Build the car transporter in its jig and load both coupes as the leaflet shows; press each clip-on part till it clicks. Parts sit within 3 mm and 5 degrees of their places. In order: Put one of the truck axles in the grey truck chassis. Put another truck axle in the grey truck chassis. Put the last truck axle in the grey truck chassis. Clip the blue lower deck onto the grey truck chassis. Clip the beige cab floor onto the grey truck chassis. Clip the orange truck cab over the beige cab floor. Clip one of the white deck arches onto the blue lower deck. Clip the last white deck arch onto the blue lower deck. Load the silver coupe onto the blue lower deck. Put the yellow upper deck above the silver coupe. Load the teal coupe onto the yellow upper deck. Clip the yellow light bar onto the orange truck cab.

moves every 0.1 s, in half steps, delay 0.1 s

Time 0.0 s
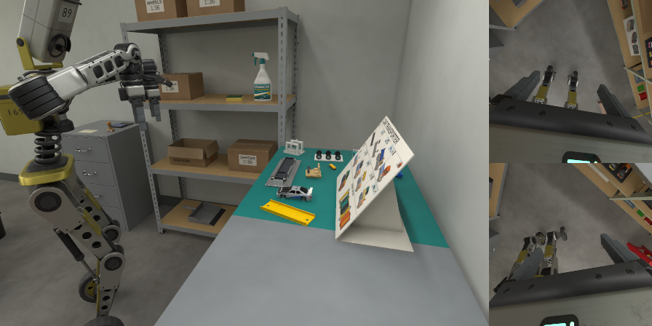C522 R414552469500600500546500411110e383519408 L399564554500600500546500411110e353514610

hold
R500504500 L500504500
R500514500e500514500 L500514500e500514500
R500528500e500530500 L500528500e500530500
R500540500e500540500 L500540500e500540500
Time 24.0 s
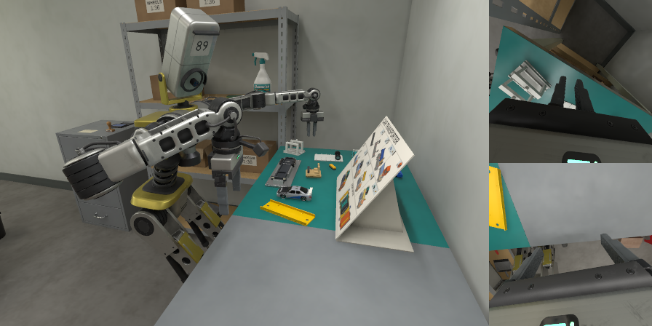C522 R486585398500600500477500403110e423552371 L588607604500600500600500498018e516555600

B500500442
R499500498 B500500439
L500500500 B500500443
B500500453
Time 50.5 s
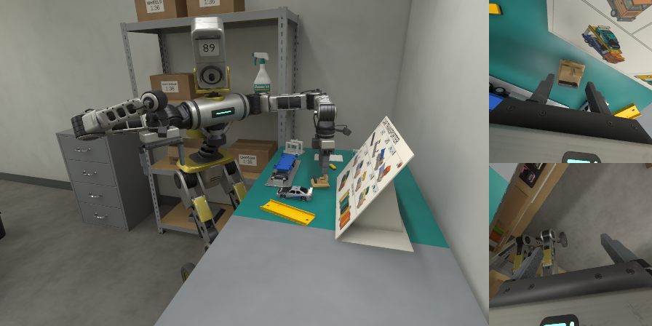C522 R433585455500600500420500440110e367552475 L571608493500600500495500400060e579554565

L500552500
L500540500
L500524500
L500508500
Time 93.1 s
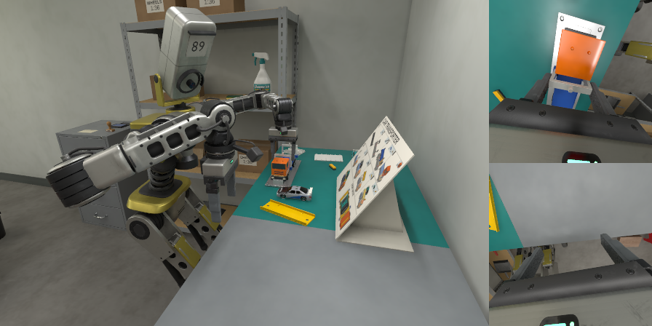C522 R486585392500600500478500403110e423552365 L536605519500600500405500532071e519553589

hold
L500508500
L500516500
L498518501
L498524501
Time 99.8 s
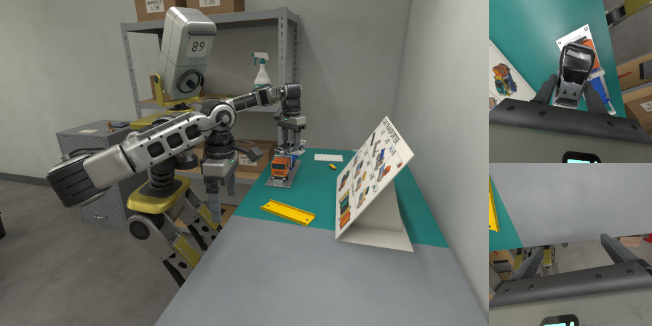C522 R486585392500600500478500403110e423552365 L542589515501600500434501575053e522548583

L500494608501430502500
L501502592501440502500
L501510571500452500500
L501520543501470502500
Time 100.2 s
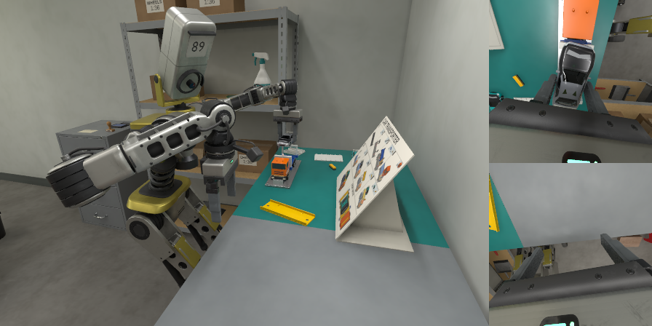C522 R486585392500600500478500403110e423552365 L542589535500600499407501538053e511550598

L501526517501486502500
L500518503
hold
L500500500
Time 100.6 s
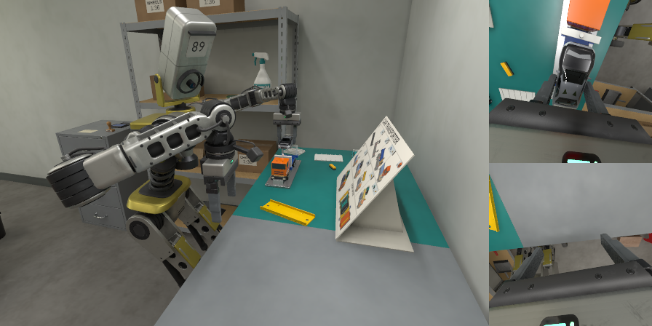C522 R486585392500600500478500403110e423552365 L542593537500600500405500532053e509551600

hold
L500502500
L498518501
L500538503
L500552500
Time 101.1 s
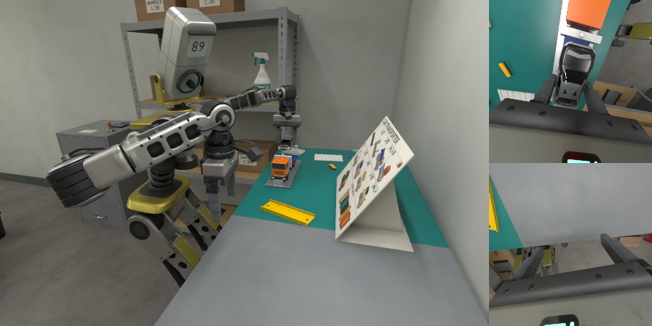C522 R486585392500600500478500403110e423552365 L542597537500600500405500532053e509553600

L500556500
L500548500e495508507
L500536500
L500526500
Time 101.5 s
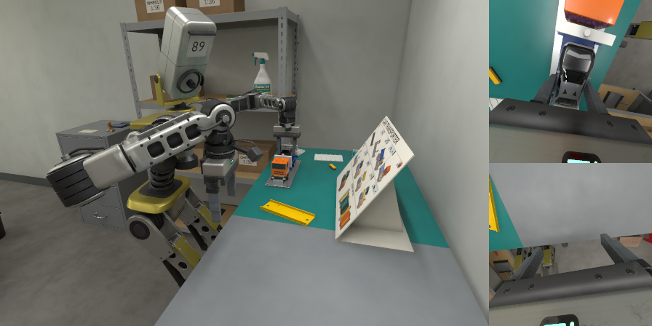C522 R486585392500600500478500403110e423552365 L542608537500600500405500532053e508556601

L500520500
L500512500
L500508500
hold
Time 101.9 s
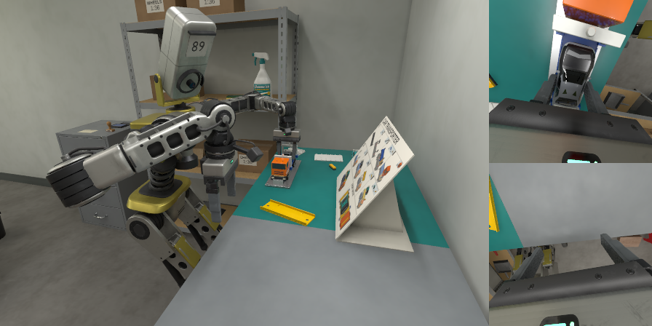C522 R486585392500600500478500403110e423552365 L542611537500600500405500532053e508557601

hold
hold
hold
hold
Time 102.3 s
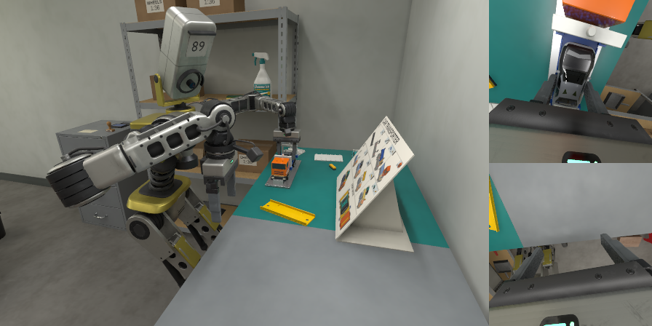C522 R486585392500600500478500403110e423552365 L542611537500600500405500532053e508557601

hold
hold
L500500500500500500511
hold
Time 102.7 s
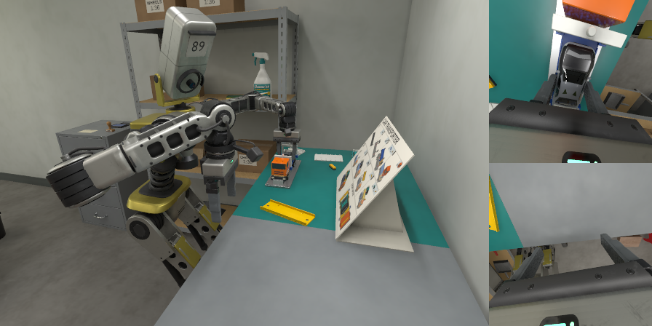C522 R486585392500600500478500403110e423552365 L542611537500600500405500532062e508557601

hold
hold
L499488498
L499468496
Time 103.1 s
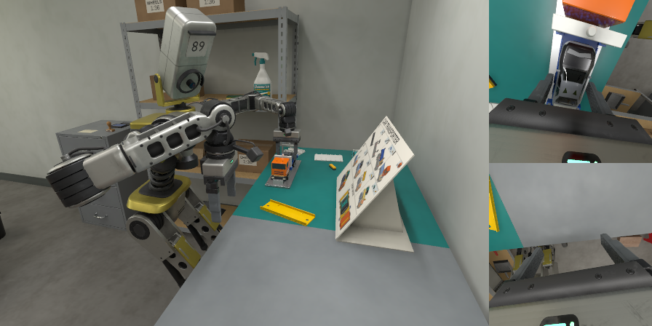C522 R486585392500600500478500403110e423552365 L542610537500600500405500532064e508557601

L499446483500512500500
L495430463500532500500
L491436432500550500500
L486460400500564500500
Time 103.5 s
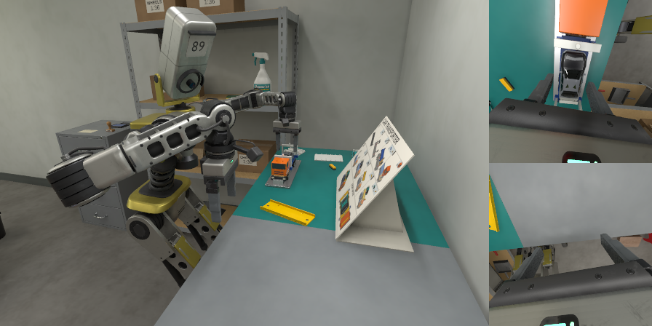C522 R486585392500600500478500403110e423552365 L541597529500600500415500552064e514552595

L482482380500570500500e562482405
L482494373500572500500e558484394
L483498372500572500511e548486388
L483498372499570498500e539492383
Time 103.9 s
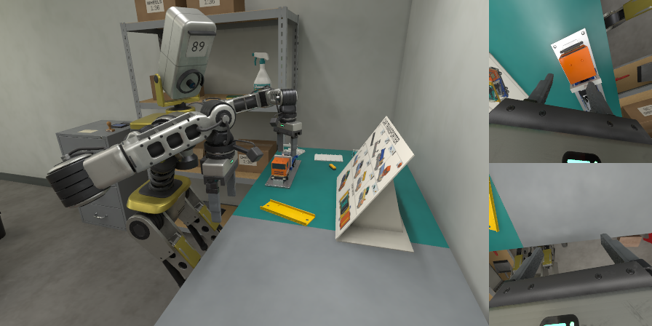C522 R486585392500600500478500403110e423552365 L538594501500600501455499589066e527548572

L482498373499570498500
L482498373497570500500
L484500373498570501500
L484502373500570500500
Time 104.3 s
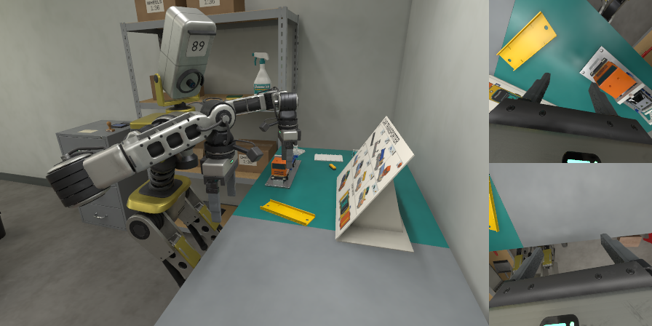C522 R486585392500600500478500403110e423552365 L534594473499600500508500600075e531548544

L484520379499570498500
L486548390499570498500
L491570417497560500500
L495582450497540500500
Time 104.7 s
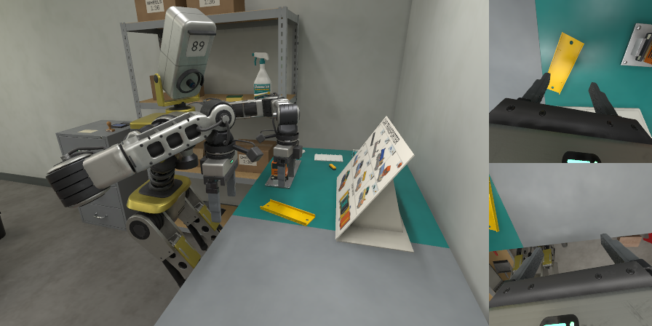C522 R486585392500600500478500403110e423552365 L530603449499600501556500583075e527552521

L499576477499520498500
L502556493499506498500
L503532500
L503514503
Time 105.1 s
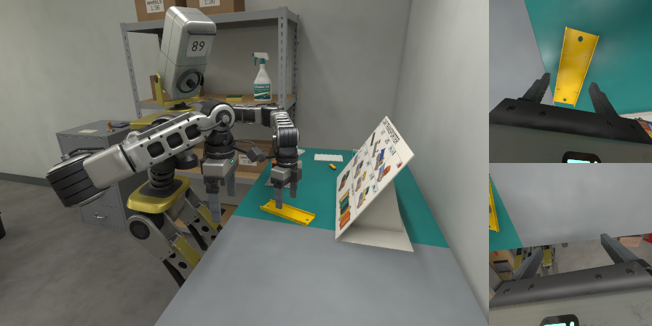C522 R486585392500600500478500403110e423552365 L530615446500600501563500577075e526559518

hold
hold
L503518497
L505536496
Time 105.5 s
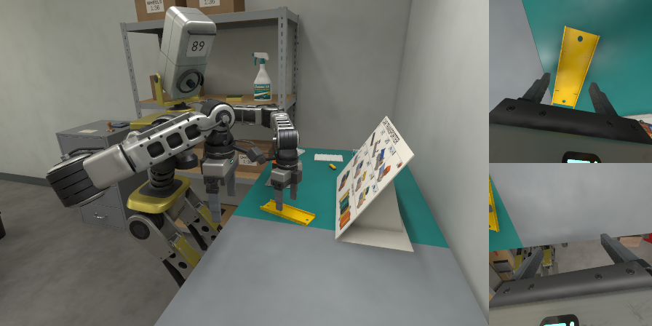C522 R486585392500600500478500403110e423552365 L530617446500600500563500578075e526560518

L503538500
L501530502
L500516500
hold
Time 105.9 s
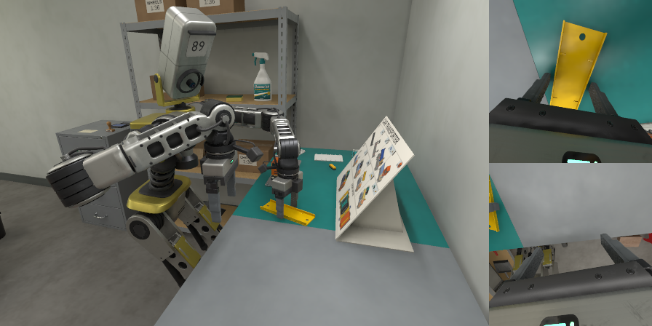C522 R486585392500600500478500403110e423552365 L531624446500600500563500578075e526563518

hold
hold
L500500500500500500460
L500500500500500500460
L500500500500500500460
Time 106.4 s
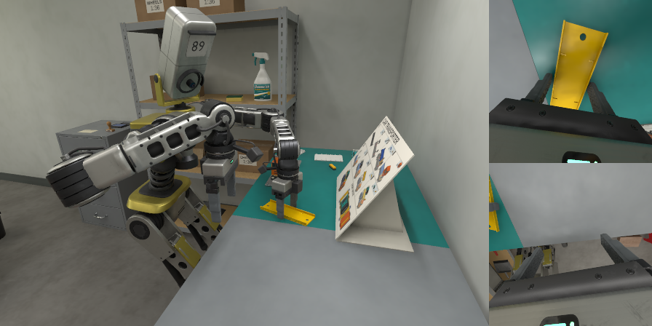C522 R486585392500600500478500403110e423552365 L531624446500600500563500578059e526563518

L500500500500500500490
L500488500500500500490
L500468500500500500490
L501442502
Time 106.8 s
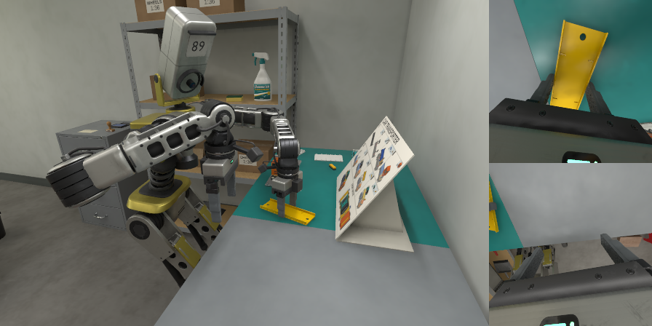C522 R486585392500600500478500403110e423552365 L531620446500600500563500578059e526562518

L502418506
L507404525500512500500
L515400550500530500500
L524414576501542502500
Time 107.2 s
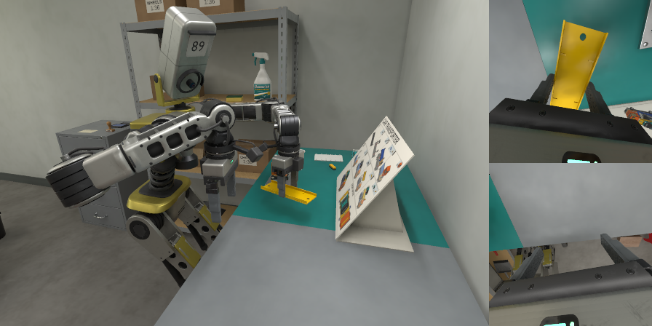C522 R486585392500600500478500403110e423552365 L533600452501600500571500570059e528551524

L531442598501546502500
L537468615500548500500
L539484621500548500500
L539490621501546502500
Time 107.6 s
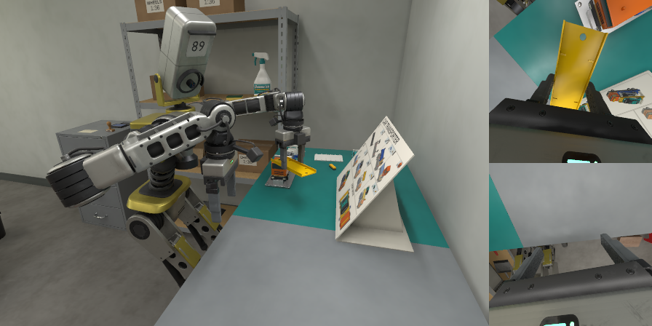C522 R486585392500600500478500403110e423552365 L540591476501600499591500541059e531548547

L537494622503546500500
L539492623503546500500
L540492622501546502500
L539492621501546502500
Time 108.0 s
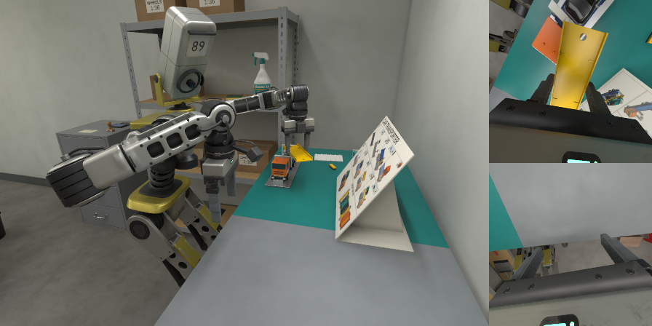C522 R486585392500600500478500403110e423552365 L549589503500600500600500506059e528550570

L538492619500546500500
L533494610500542500500
L529502592502536499500
L522514565502526499500
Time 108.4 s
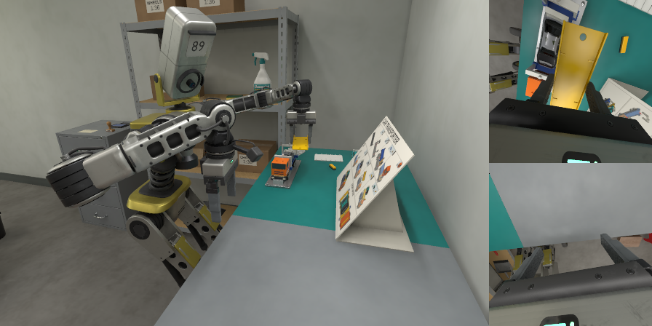C522 R486585392500600500478500403110e423552365 L556588527500600499597500475059e520552587

L511526532501516502500
L503524510
L501512502502502499500
L500502500
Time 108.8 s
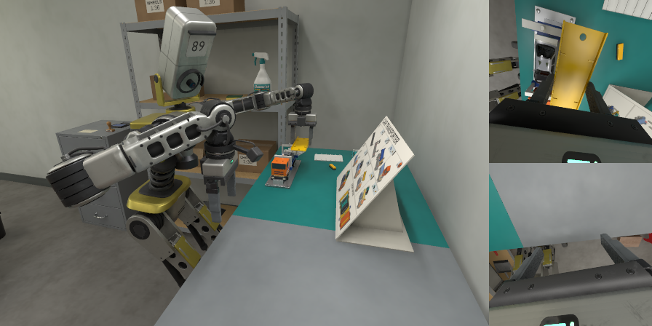C522 R486585392500600500478500403110e423552365 L557593531500600500595500468059e518554589

hold
hold
L484502505
L466504509
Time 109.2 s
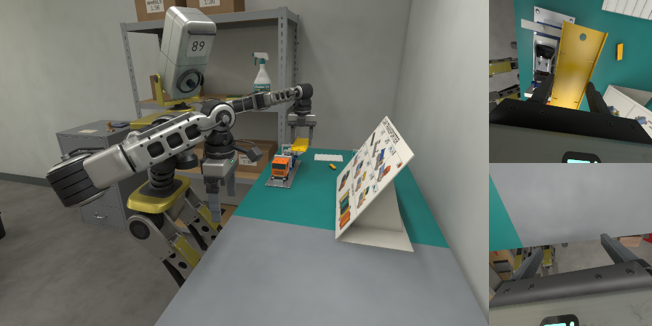C522 R486585392500600500478500403110e423552365 L556593532500600500595500468059e518555590

L460504512
L462504510
L465504511
L465504511
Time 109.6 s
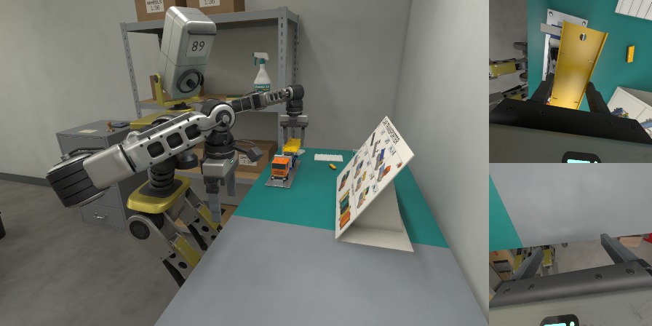C522 R486585392500600500478500403110e423552365 L548594534501600500595499468059e514555596

L468508511
L472510507
L484512503
L494516502
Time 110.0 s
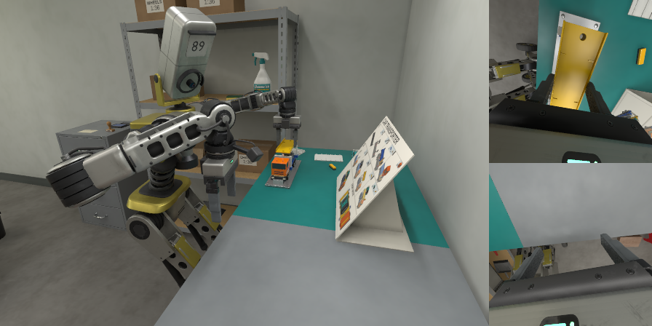C522 R486585392500600500478500403110e423552365 L542596536500600500595500468059e511556599

L500516503
L500512500
L500510500
L500508500
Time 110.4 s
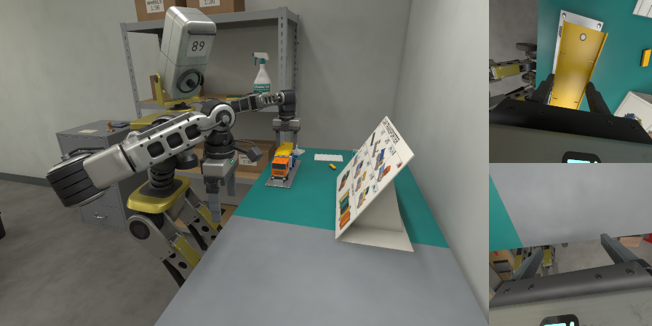C522 R486585392500600500478500403110e423552365 L542599536500600500595500468059e510558599

L500504500
hold
hold
L500502500500500500511
hold
